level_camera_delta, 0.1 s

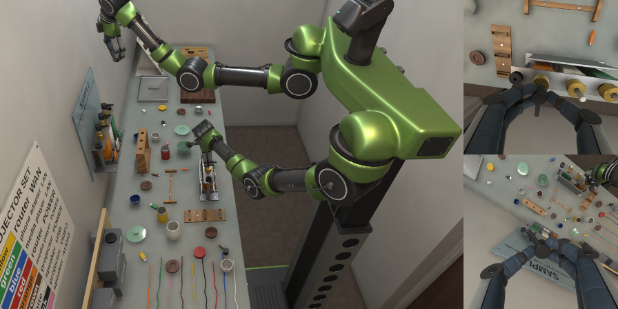R -399 645 1184, 0 100 0, 68 0 -73, 14, tips 0 -15 145, 12 16 146, -12 15 146. L -35 1090 1083, 11 99 -5, -12 6 99, 13, tips 0 16 145, 12 -14 145, -12 -14 146. Base. Camera 1288, 5 69 72, 100 -7 0

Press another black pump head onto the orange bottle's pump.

R500500500500500500486t500516493i500488496m500486494 L500500500500500500487t500482492i500515493m500516493 B500500500
